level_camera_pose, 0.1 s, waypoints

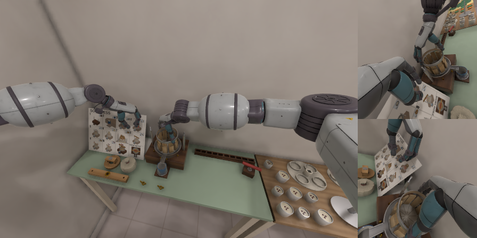R -73 542 550, -3 100 0, -55 -2 84, 119, tips 21 -16 151, 30 131 153, 6 131 155. L -271 483 559, 0 100 1, -84 0 -54, 20, tips 22 -38 153, 33 -78 154, 9 -78 155. Base. Head 6 38. Camera 746, 0 62 79, 100 0 0
R482636387497600500445498584119t500500500i500500500m500500500 L432621390500600501416500446020t500500500i500500500m500500500 B500500500 E500500

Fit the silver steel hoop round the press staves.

R482637387497600500445498584112t500517504i499490503m500492501 L432621390500600501416500446021i500499500 E498501
